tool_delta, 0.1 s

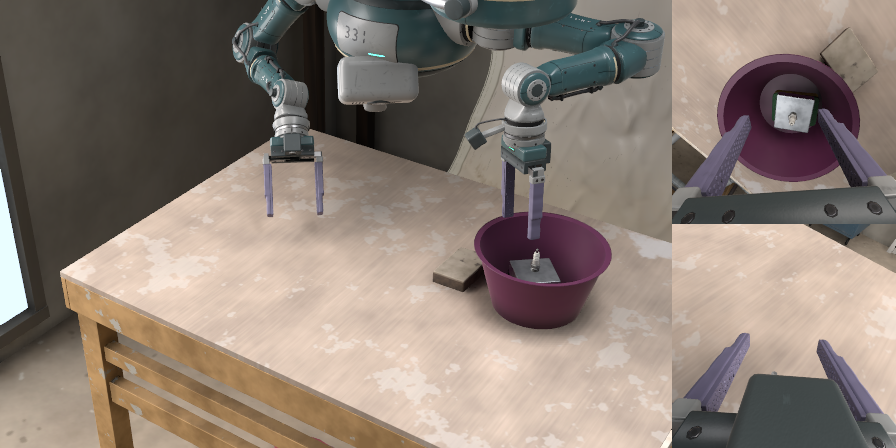R -81 1015 1671, 5 64 -76, -100 0 -6, 80. L 294 907 1455, 3 99 -12, -31 13 94, 80. Camera 1074, 0 53 85, 100 1 0

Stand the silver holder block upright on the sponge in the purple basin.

R500500500500500500501 L494499495503507494500
